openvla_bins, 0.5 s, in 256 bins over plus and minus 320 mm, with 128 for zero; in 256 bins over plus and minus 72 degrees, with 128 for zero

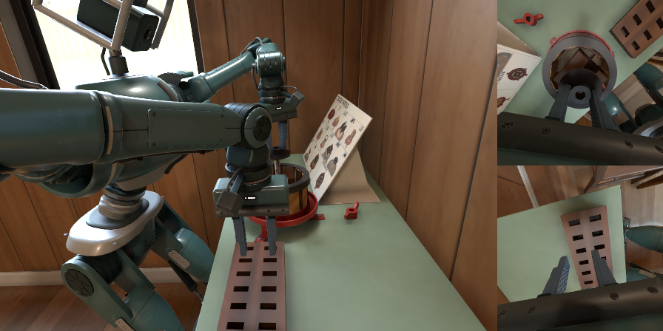R 15 136 492, 10 92 38, -99 6 11, 37. L 73 -48 780, 10 93 36, -90 24 -37, 31. Base. Camera 480, -10 -92 -38

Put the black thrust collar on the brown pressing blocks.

128 128 128 128 128 128 86 128 131 129 128 127 128 38 128 128 128
